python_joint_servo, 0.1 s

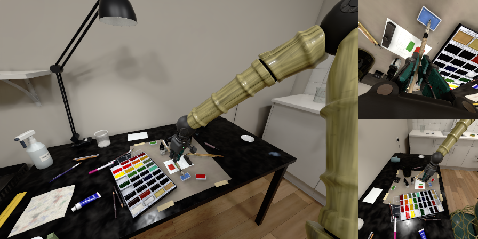R joints 153 28 20 126 -64 -28 32, 656 -182 95, 31 15 -94, -44 90 0, 10. Torso joints 428. Base. Camera 138 -34 561, 86 -29 -42, -32 -95 0
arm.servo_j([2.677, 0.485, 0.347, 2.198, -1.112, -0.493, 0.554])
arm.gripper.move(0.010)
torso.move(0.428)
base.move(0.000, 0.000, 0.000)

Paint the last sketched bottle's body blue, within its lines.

arm.servo_j([2.685, 0.484, 0.361, 2.197, -1.097, -0.507, 0.552])
arm.gripper.move(0.000)
